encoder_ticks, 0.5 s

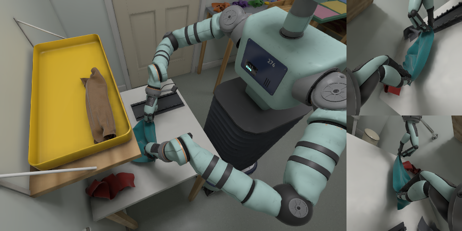R joints 51 48 -47 110 71 -70 38, 506 -94 86, 4 5 -100, 71 70 6, 0, tips 12 33 105, 14 44 106, 3 43 106. L joints 62 44 -56 96 74 -61 33, 555 67 86, 5 -5 -100, -70 71 -7, 0, tips 12 -32 105, 18 -40 105, 3 -40 104. Torso joints 227. Base. Camera 613 335 709, -26 -53 -80, -91 41 3
2627,2595,1518,3294,2860,1253,2476,0,12,33,105,14,44,106,3,43,106,2752,2553,1414,3142,2886,1351,2420,0,12,-32,105,18,-40,105,3,-40,104,227,0,0,2048

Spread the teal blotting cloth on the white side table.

2683,2620,1542,3305,2939,1238,2459,0,15,55,96,16,30,100,4,36,102,2775,2614,1443,3250,2884,1278,2568,0,15,-53,96,16,-27,99,4,-35,101,228,0,0,2048
